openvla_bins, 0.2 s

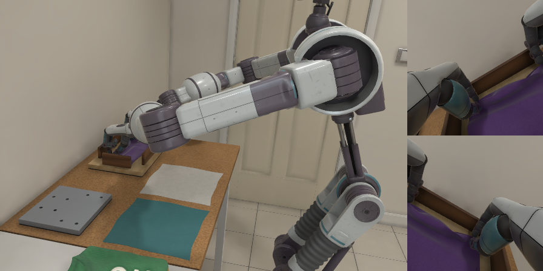R -337 1 1723, -35 87 35, -92 -40 6, 0, tips 22 48 152, 25 70 153, 9 54 81. L -376 70 1546, -32 84 43, 92 39 -7, 0, tips 21 -46 153, 24 -71 156, 9 -55 82. Base. Camera 697, 6 -93 -36

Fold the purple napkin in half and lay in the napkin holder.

128 128 128 128 128 128 24 128 123 128 127 133 128 128 128 131 128 128 128 128 128 128 85 128 140 127 127 118 126 128 127 130 128 128 128
